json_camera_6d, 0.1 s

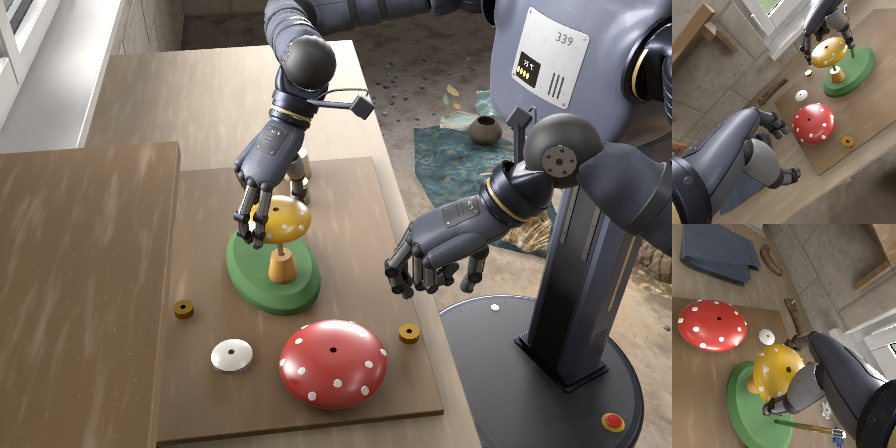R -84 -9 1007, 1 77 64, -58 52 -63, 91, tips 15 -5 124, 24 102 125, 5 100 126, -10 42 56, -22 42 51. L 118 69 820, 1 77 64, 100 0 -1, 54, tips 15 -12 124, 23 -81 125, 6 -81 126, -10 -40 66, -21 -39 59. Base. Camera 793, -1 -77 -64
{"right": {"position": [-0.084, -0.009, 1.007], "rotation": [0.816, 0.365, -0.449, -0.579, 0.523, -0.626], "gripper": 0.091, "thumb": [0.015, -0.005, 0.124], "index": [0.024, 0.102, 0.125], "middle": [0.005, 0.100, 0.126], "ring": [-0.010, 0.042, 0.056], "little": [-0.022, 0.042, 0.051]}, "left": {"position": [0.118, 0.069, 0.820], "rotation": [0.009, -0.642, 0.767, 1.000, -0.003, -0.014], "gripper": 0.054, "thumb": [0.015, -0.012, 0.124], "index": [0.023, -0.081, 0.125], "middle": [0.006, -0.081, 0.126], "ring": [-0.010, -0.040, 0.066], "little": [-0.021, -0.039, 0.059]}, "base": [0.000, 0.000, 0.000]}

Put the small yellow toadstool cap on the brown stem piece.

{"right": {"position": [-0.083, -0.010, 1.008], "rotation": [0.816, 0.365, -0.449, -0.579, 0.523, -0.626], "gripper": 0.076, "thumb": [0.017, 0.035, 0.123], "index": [0.022, 0.080, 0.128], "middle": [0.006, 0.082, 0.125], "ring": [-0.010, 0.042, 0.057], "little": [-0.021, 0.041, 0.052]}, "left": {"position": [0.118, 0.069, 0.820], "rotation": [0.009, -0.642, 0.767, 1.000, -0.003, -0.014], "gripper": 0.055, "thumb": [0.015, -0.012, 0.124], "index": [0.023, -0.082, 0.125], "middle": [0.006, -0.082, 0.125], "ring": [-0.010, -0.041, 0.065], "little": [-0.022, -0.039, 0.059]}, "base": [0.000, 0.000, 0.000]}
